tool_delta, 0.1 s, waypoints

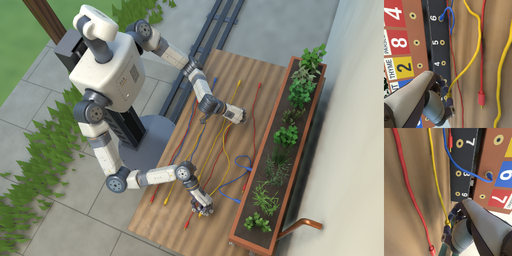R -106 1385 225, -24 65 -72, 95 3 -30, 3, tips 18 34 106, 19 58 108, 6 45 63, -10 43 56, -22 42 50. L 108 1354 703, 52 68 52, -66 -7 75, 4, tips 19 -32 108, 19 -56 109, 6 -45 62, -10 -43 56, -22 -42 51. Base. Camera 1422, -9 90 42, 99 10 0

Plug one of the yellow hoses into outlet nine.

R491508494486498486497t500503498i501495498m500500500r500500500l501500500 L496481459509500514496t500497497i501508496r500501501l500500500 B500500500
